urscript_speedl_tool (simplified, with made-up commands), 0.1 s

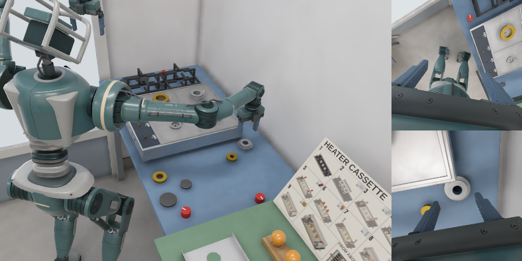R 285 974 1238, -1 100 -1, 89 1 45, 70. L -402 604 1379, 0 100 0, 97 0 -25, 110. Base. Camera 1066, 3 62 78, 100 -6 0

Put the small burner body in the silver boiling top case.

right: speedl(in_tool([-0.008, 0.000, 0.042, -0.03, 0.00, -0.19]), a=5)
right: rq_move(92)
left: speedl(in_tool([0.000, 0.000, 0.000, 0.00, 0.00, 0.00]), a=5)
left: rq_move(0)
set_base([0.000, 0.000, 0.00])
